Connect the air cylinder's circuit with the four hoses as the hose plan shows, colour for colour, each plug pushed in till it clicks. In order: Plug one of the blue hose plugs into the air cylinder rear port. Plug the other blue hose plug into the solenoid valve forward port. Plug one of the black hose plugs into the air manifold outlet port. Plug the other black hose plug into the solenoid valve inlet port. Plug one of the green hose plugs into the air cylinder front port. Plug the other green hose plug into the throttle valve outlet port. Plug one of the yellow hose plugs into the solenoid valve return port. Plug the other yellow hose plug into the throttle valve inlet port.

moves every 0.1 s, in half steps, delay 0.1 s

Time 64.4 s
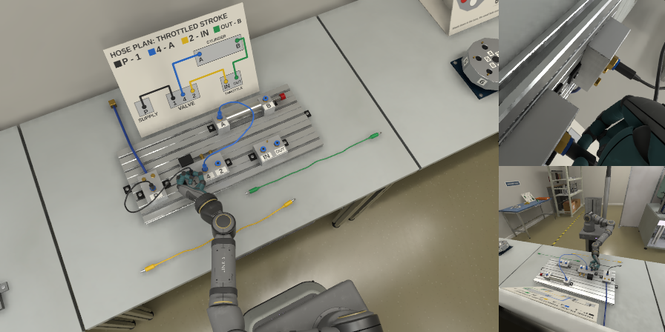C568 R468782361505527596400498505002t510529590i515549593m506538552e502747241

Rt501498499i500501499
Rt501495500i500505499m500500502
Rt502491501i499509498m500499505
Rt503494501
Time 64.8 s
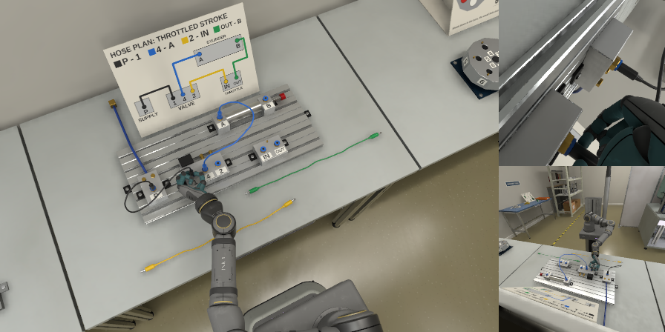C568 R468782362505527596400499505006t510527589i515552593m506538553e502747241

Ri500504499m500500505
Rt502500500i500499500m500500505
R500498492
R501498484i500499500m500499503
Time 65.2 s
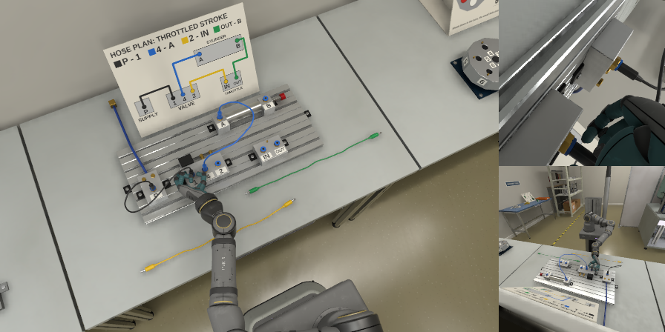C568 R468782362505527596400499505015t513521590i514559591m506537559e502747241

R500496471
R503496461
R513490441e513496441
R526482424e520486418
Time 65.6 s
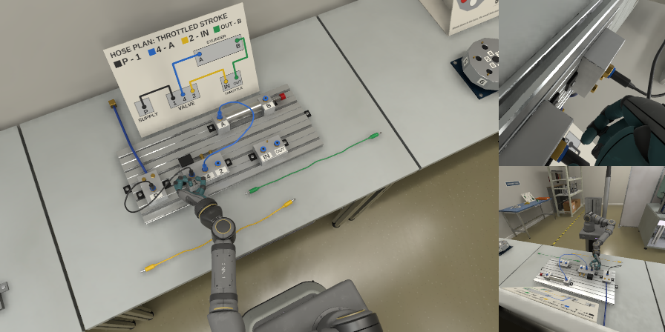C568 R468782357505527596400499505014t514521590i514558591m506536562e502746237

R534470418498502501500e524476415
R540464428495504503500e524462426
R552470459490510505500e514448452
R565482490487518509500
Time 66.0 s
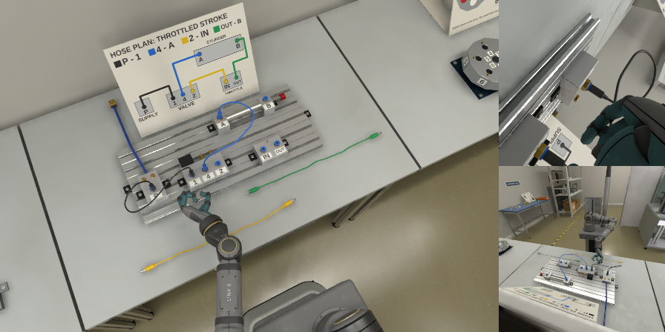C568 R472778344505528596400498506014t514521590i514558591m506536562e506743223

R584492518483522510500
R601496533482522511500
R614500543480522511500
R621502550482522511500e480458561
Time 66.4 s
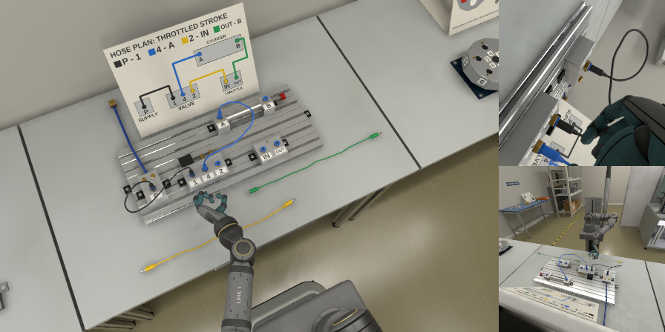C568 R486775344513537592402494517014t514521590i514558591m506536562e506733223

R622504552480524511500e481464572
R624506555482524511500
R623506556482524511500
R625506557482522511500
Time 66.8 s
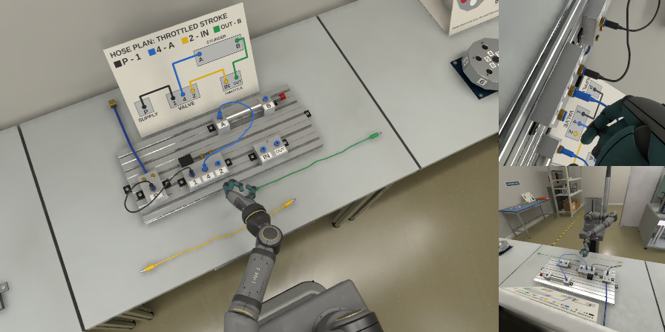C568 R507777352523548585405490531014t514521590i514558591m506536562e503727235

R623506558480522513500e503470613
R623508558480522513500
R623508558482522511500
R623508558482522511500
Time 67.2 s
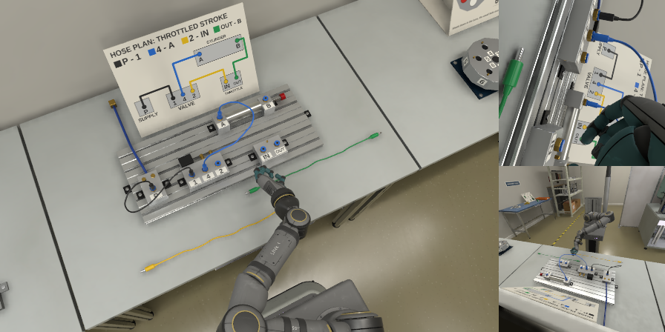C568 R529778362529559575411487545014t514521590i514558591m506536562e503721254

R623508558482522511500e538484613
R622510560480522511500e547492611
R622510560480522511500e556494608
R622512560482522511500e566494604
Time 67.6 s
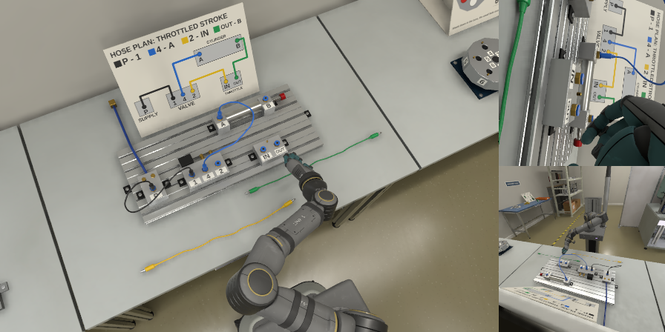C568 R550780371534569564419487557014t514521590i514558591m506536562e509719275

R620512560482522513500e574498598
R620512560482522511500e580504592
R620514560482524511500e586510585
R623516558482524511500e590516578
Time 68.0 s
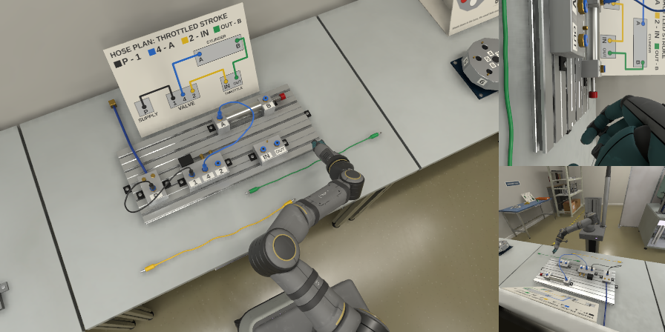C568 R571783381536578551428488569014t514521590i514558591m506536562e521718293

R620518560482522511500e598520572
R620520560482522511500e606528566
R616522559482522511500e609534556
R609524554482522511500e611538547
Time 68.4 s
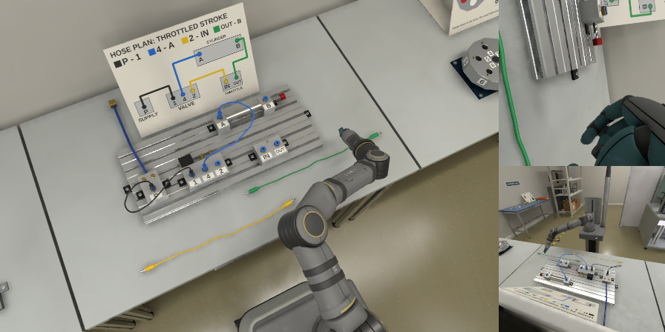C568 R592786391536586536439492579014t514521590i514558591m506536562e538721306

R591524547482522511500e604540536
R570524537484522512500e589538524
R549524527487518509500
R530524517490514505500
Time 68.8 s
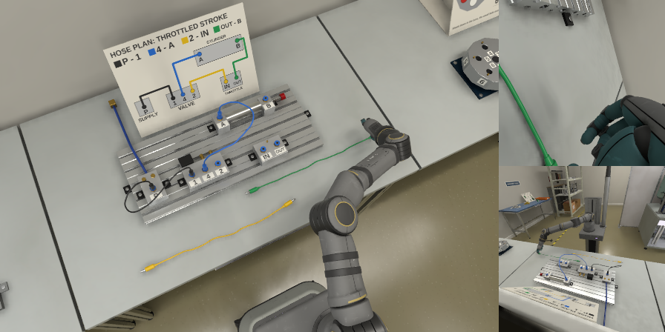C568 R609791399534592521451498587014t514521590i514558591m506536562e557728313

R514516510
hold
hold
R500500500
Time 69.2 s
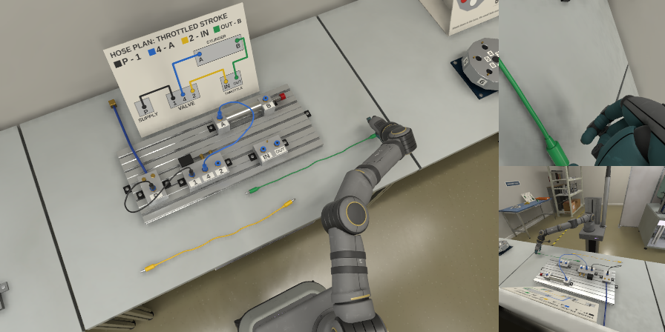C568 R613794402533593515457501590014t514521590i514558591m506536562e563732314

hold
R500502500
R498508499501500502500
R498518499
R498526499
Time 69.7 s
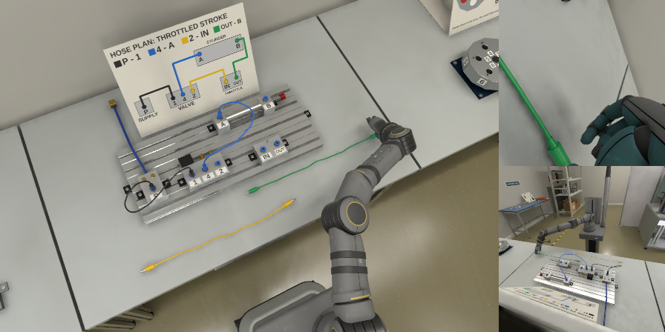C568 R613795402532593516456500590014t514521590i514558591m506536562e563732314

R498528499t501502500i500497500
R498522499t501505500i501495500
R498516499
Ri500495500
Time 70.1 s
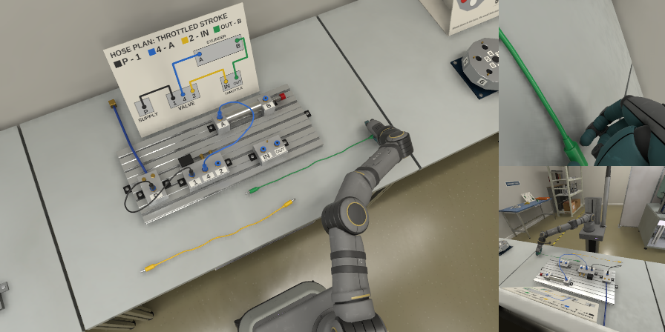C568 R613799401532594516457500590009t514524590i515555592m506536562e563734314

Ri500495500
Rt500501500i500495500
Rt500502500i501495500
Rt500501500i500499500
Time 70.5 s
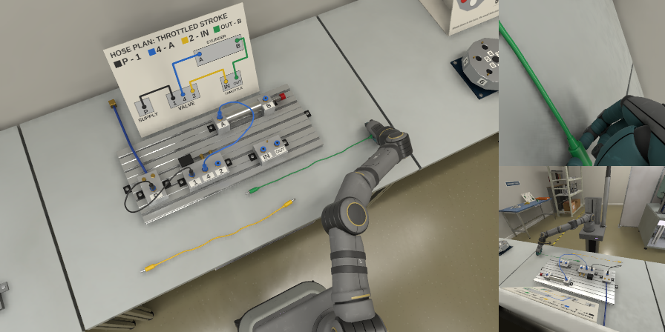C568 R613800401532594516456499590004t515526590i515549591m506536562e564734314

Rt501508496i502492496m500500499
Rt502517490i503484489m500500498
Rt503520487i504481486m500500497
Rt502517491i503484489
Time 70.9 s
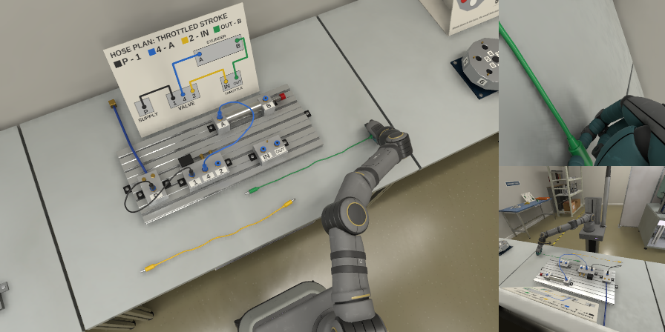C568 R613800401532594516457500590001t515528589i516548591m506536561e564734314

Rt502514493i502485491m500500497
Rt502510496i502489494
R498500499m500500497
hold
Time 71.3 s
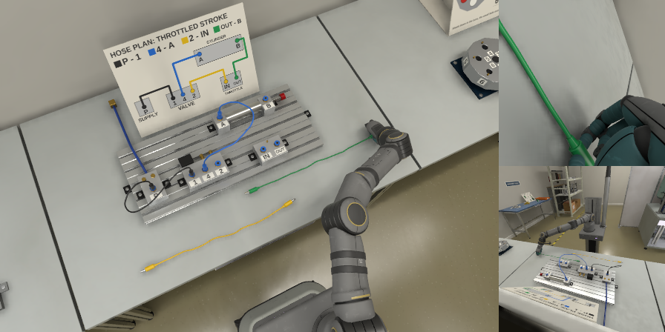C568 R613800401532594516456500590001t515528589i515548591m506536557e564734314

R498500499
Rm500500498
hold
hold
R496486501501502504500t501509496i502490494m500501498
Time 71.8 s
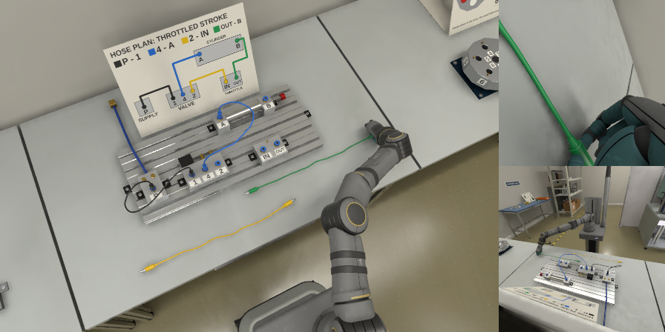C568 R613800401532594516456500590001t515528589i515548591m506536554e563734314

R491472502501506513500t501508497i502491495
R484460504502512523500t501507497
R478456504503516532500t501507498i501492496
R467456505504520537500i500492496
